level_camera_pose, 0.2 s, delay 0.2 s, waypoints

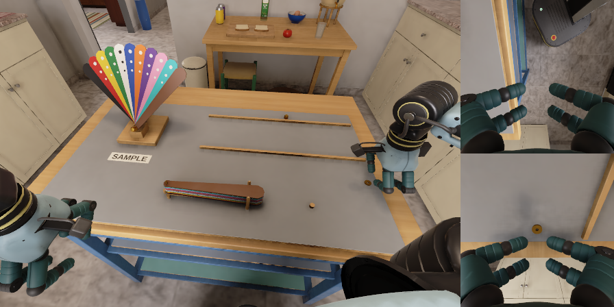R 375 430 302, 17 98 -2, 11 0 99, 22, tips 19 -19 109, 19 19 109, -19 20 109, -19 -19 109. L -268 372 117, 0 100 0, -11 0 -99, 28, tips 19 22 109, 19 -22 108, -19 -22 109, -19 23 109. Head -24 48. Camera 459, 0 74 67, 100 0 0
R594607326517598498511500599022t500500500i500500500m500500500r500500500 L433593279500600500489500401028t500500500i500500500m500500500r500500500 E500500

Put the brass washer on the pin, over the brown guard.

R593611326517599498511500599022i500499500r500501500 Lt500501500r500499500
